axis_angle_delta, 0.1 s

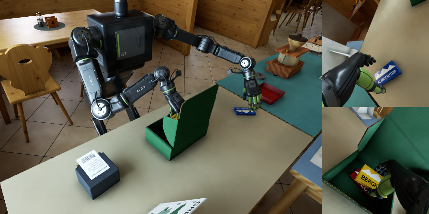R 471 8 891, 1 -2 -100, 98 17 0, 53, tips 15 12 124, 21 80 126, 4 80 125, -13 80 121, -27 76 109. L 570 454 843, 12 16 -98, -80 59 0, 86, tips 15 4 125, 21 -97 126, 4 -98 125, -13 -98 122, -28 -98 106. Base. Camera 951 -542 1517, -58 53 -62, 64 77 6

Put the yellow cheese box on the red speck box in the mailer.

right position: 0.0 0.0 -0.2; gripper: 3.7; thumb: 0.1 2.5 -0.4; index: 0.0 -1.3 -0.2; middle: 0.0 -0.8 -0.2; ring: 0.0 -0.3 0.0; little: 0.0 0.1 0.0
left position: 0.0 0.0 0.0; gripper: 8.6; thumb: 0.0 -0.1 0.0; index: 0.0 0.1 0.0; middle: 0.0 0.0 0.0; ring: 0.0 0.0 0.0; little: 0.0 0.0 0.0
base: 0.0 0.0 0.0
